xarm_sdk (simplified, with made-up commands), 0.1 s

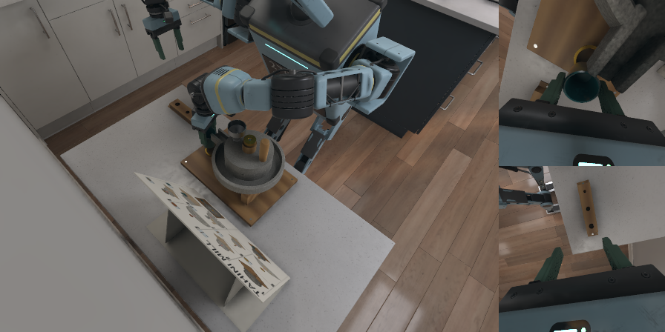R 341 -362 247, 0 21 -98, 100 0 0, 70. L 421 -100 81, 0 0 -100, 94 34 0, 57. Base. Camera 836 445 864, -44 -37 -82, -69 73 4
right.set_servo_cartesian([341.5, -362.0, 247.0, -180.0, -12.1, 90.0])
right.set_gripper_position(544)
left.set_servo_cartesian([420.7, -99.6, 80.9, -179.8, -0.1, 109.8])
left.set_gripper_position(440)
base.move(0.0, 0.0, 0.0)

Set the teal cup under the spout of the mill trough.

right.set_servo_cartesian([341.6, -361.9, 246.9, -180.0, -12.1, 90.0])
left.set_servo_cartesian([421.9, -93.0, 78.9, -179.8, -0.1, 109.8])
left.set_gripper_position(408)
base.move(-0.1, 0.1, 0.0)
